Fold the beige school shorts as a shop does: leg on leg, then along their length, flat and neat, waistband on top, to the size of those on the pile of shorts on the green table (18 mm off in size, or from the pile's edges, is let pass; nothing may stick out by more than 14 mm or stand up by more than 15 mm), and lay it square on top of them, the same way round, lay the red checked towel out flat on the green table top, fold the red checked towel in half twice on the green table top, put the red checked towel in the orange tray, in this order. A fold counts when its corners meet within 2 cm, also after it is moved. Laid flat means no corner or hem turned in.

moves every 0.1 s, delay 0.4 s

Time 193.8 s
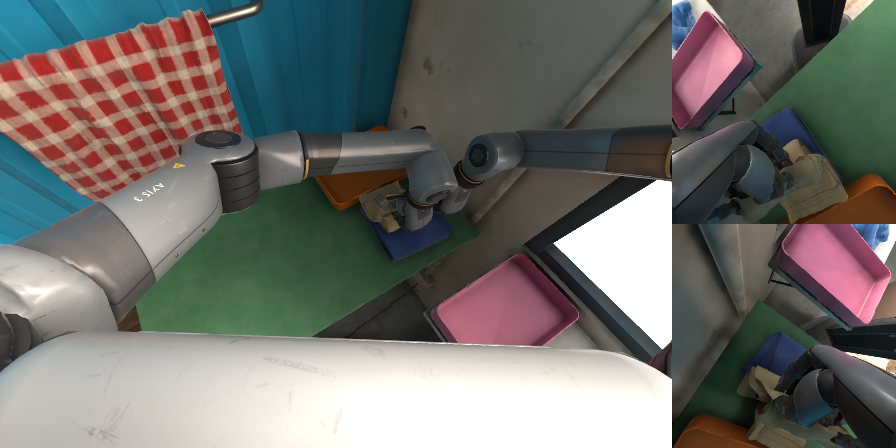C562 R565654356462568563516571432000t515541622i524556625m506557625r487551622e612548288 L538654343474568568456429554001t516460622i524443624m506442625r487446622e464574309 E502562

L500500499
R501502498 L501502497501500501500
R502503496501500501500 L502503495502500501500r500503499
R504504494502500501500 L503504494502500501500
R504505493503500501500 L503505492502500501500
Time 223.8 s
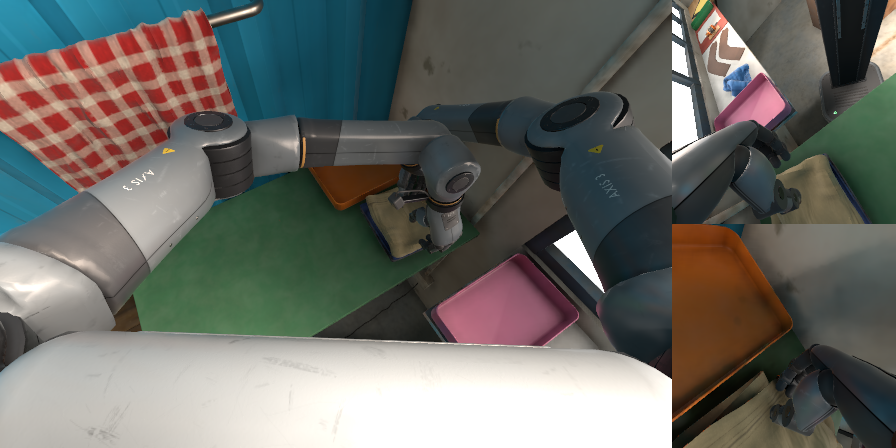C562 R553672368487592462574535558019t517529624i525564624m506565624r486565621e573562310 L548643323485588545448454572039t517481623i526425624m506425624r485425621e462569312 E502562

R500504500501500499500i500504501m500500501
Rr500501499
hold
Ri500505501 L500500501
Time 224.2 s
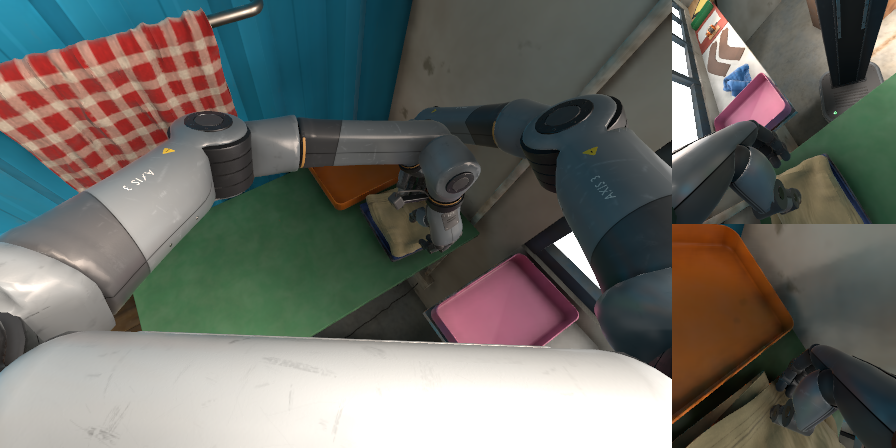C562 R553673368488592463574533559019t517529624i525563624m506565624r486565621e572563310 L548643323485588545448454572039t517481623i526425624m506425624r485425621e462569312 E502562

hold
Rt500498500i501507501m500503500r500502501
R501498499499500501500t500493500i501513501m500509500r499507501
R501494499499501502500i501514500m500510500
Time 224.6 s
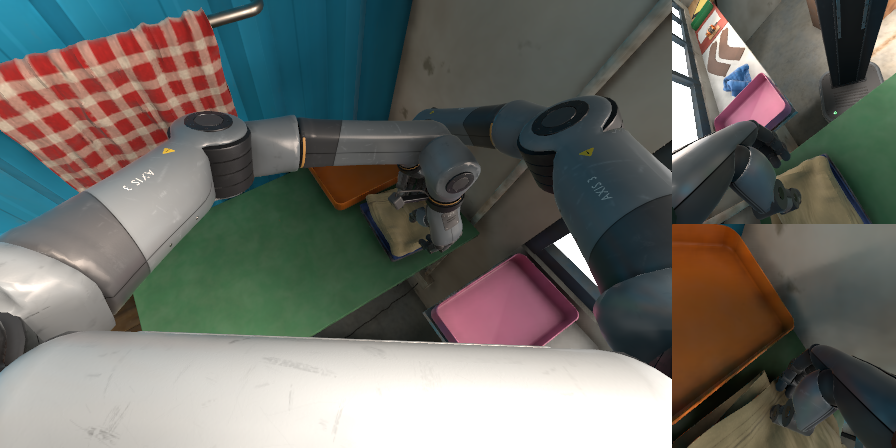C562 R552674368488593464574532559019t517529624i525564624m506565625r486565620e571564310 L548643323485588545448454572039t517481623i526425624m506425624r485425621e462569312 E502562

R502491500499501503500i501513500m500508500
R502489501499501503500i501509500m500503500
R502488501499502504500i500504500m500499500
R501487500500502504500i500501500m500497500
R502486499500501503500i499494500
